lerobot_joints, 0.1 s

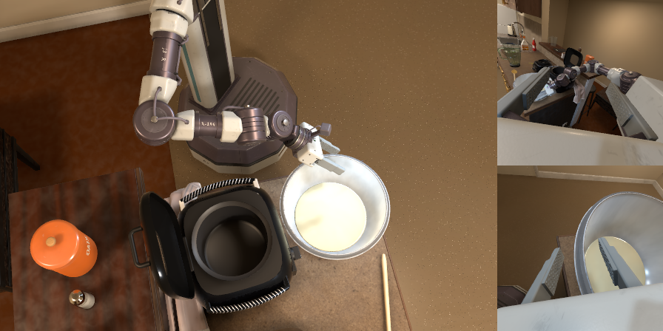R joints 59 68 -76 112 -26 -26 -120, 598 -291 1026, 73 26 -63, 59 -71 39, 62. L joints 65 48 -17 131 -49 28 -72, 375 43 1427, -2 -100 -7, -100 2 1, 104. Torso joints 834. Camera 737 -814 2407, -23 26 -94, 83 56 -5
{"right_j1.pos": 59.2, "right_j2.pos": 68.1, "right_j3.pos": -76.3, "right_j4.pos": 111.6, "right_j5.pos": -25.6, "right_j6.pos": -26.2, "right_j7.pos": -120.2, "right_grip.pos": 60, "left_j1.pos": 65.0, "left_j2.pos": 47.9, "left_j3.pos": -16.9, "left_j4.pos": 131.2, "left_j5.pos": -49.3, "left_j6.pos": 27.6, "left_j7.pos": -72.3, "left_grip.pos": 100, "t1.pos": 834.2}

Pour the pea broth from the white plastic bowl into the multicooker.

{"right_j1.pos": 58.4, "right_j2.pos": 67.6, "right_j3.pos": -76.5, "right_j4.pos": 110.4, "right_j5.pos": -24.4, "right_j6.pos": -25.8, "right_j7.pos": -121.2, "right_grip.pos": 60, "left_j1.pos": 65.0, "left_j2.pos": 47.9, "left_j3.pos": -16.9, "left_j4.pos": 131.2, "left_j5.pos": -49.3, "left_j6.pos": 27.6, "left_j7.pos": -72.4, "left_grip.pos": 100, "t1.pos": 834.2}
